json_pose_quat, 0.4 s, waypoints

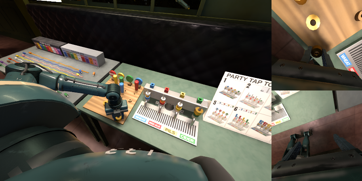R 309 -368 384, 0 0 -100, 0 -100 0, 110. L 331 301 35, 0 0 -100, 70 -71 0, 34. Base. Head 32 45. Camera 99 43 587, 60 37 -71, 52 -85 0
{"right": {"position": [0.309, -0.368, 0.384], "rotation": [0.000, 1.000, 0.000, 0.000], "gripper": 0.110}, "left": {"position": [0.331, 0.301, 0.035], "rotation": [0.001, -0.925, -0.380, -0.002], "gripper": 0.034}, "base": [0.000, 0.000, 0.000], "head": [0.551, 0.786]}

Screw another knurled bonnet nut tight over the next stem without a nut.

{"left": {"position": [0.353, 0.268, 0.100], "rotation": [0.001, -0.899, -0.437, -0.002], "gripper": 0.027}, "head": [0.550, 0.786]}
